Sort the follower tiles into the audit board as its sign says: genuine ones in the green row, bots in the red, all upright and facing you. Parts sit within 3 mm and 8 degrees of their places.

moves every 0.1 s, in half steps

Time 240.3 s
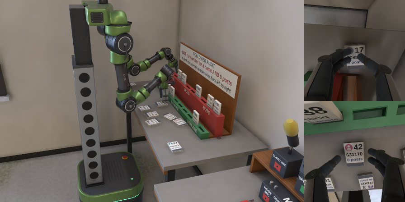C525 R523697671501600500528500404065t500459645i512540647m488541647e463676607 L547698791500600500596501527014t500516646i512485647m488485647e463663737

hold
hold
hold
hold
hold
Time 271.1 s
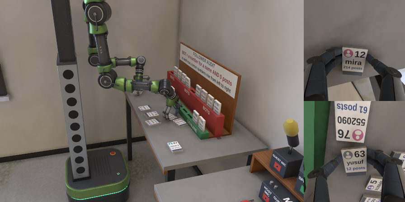C525 R536705620500600500424500435054t500465645i512536646m488536646e437639616 L478705719500600501484501401053t500535645i512465647m488465646e396640722

R500466500499498496500i500484497m500484497 L506464499501498494500
R503440503494488476500t500519495 L522438501503494472500t500482496i500516497m500516497
R506422508487474453500t500517496m500485497 L540418504505488446500t500483496i500515497m500514497
R507420512481464436500t500516497i500485498 L554414505504484425500t500484497i500514497
R507428514479458427500i500486498m500486498 L563422505504480415500t500485498i500513498m500513498
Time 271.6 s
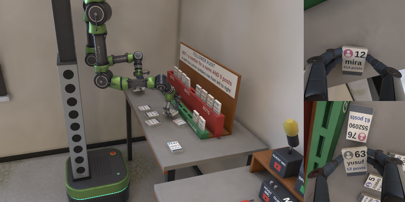C525 R537694620520598496433510427052t500466645i512536646m488536646e428640617 L484694719523597503489506401052t500535645i512465647m488465647e388639720

R507442514477458424500t500515497 L568436507505480411500
R509452513477458424500m500487498 L573446506506480409500t500485497
R512462509477458424500i500487498 L575456506506480407500i500512498m500512498
R514468510479458427500t500515497 L577462506506478407500t500486497
R514474510479460427500 L576470508506478409500
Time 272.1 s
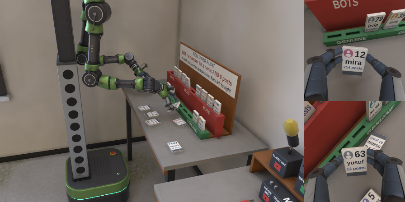C525 R541684623567575496467524409053t500466645i512536647m488536646e412638618 L501682720574566512508509401053t500535645i512465647m488465647e373636719

R517476508479460427500 L573478512505480413500
R520480509479460425500 L567488514506480425500
R526482511480458423500 L560496515506482435500
R532486512478458422500 L556502514505484448500
R538488513478458422500 L554506513505486454500
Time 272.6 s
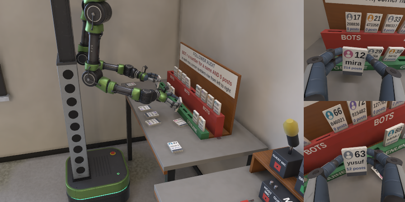C525 R546680626593534512506518402053t500466645i512536647m488536646e415638620 L515678722595522523523504403053t500535645i512465647m488465647e377637721

R546498515480462429500 L558510514504488460500
R551506517484468440500 L560514515502490466500
R544510513489478460500 L550512514502492476500
R531508510 L534510512
R515504506 L517506508
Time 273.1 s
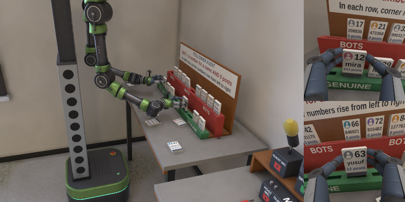C525 R555681629596501529529501404053t500466645i512536647m488536646e433640616 L526680724595501530530500404053t500535645i512465647m488465647e391639722

hold
hold
hold
hold
R500500500
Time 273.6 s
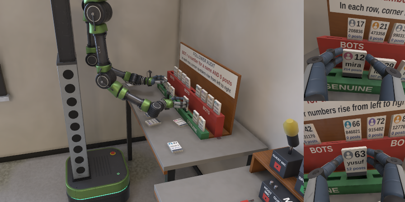C525 R556681629596500530530500404053t500466645i512536647m488536646e434640615 L527681725595500530530500405053t500535645i512465647m488465647e392639722

hold
R498502501500502500500
R497506503498506500500 L494498501
R497512505 L494504501500498498500
R497516505 L496514501
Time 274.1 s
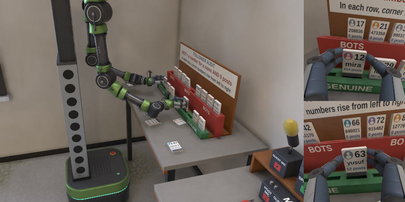C525 R556682630596500528528500404053t500466645i512536647m488536646e434640615 L526681725595500530530500405053t500535645i512465647m488465647e392639722

R497520503500502498500 L498520500
R498524501 L498522500
R498522500 L498518500
R498520500
R498514500
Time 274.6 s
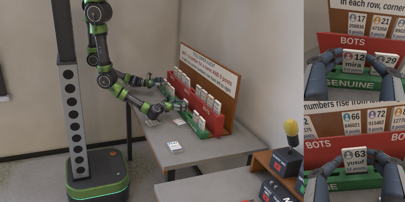C525 R556686630596499527527500404053t500466645i512536647m488536646e436639615 L526685725595500531531500405053t500535645i512465647m488465647e394640722

hold
hold
hold
hold
R498502501t500507499i500493499m500494499 L498502500t500493499i500506499m500506499
Rt500499500i500499500m500499500 Lt500501500i500501500m500501500
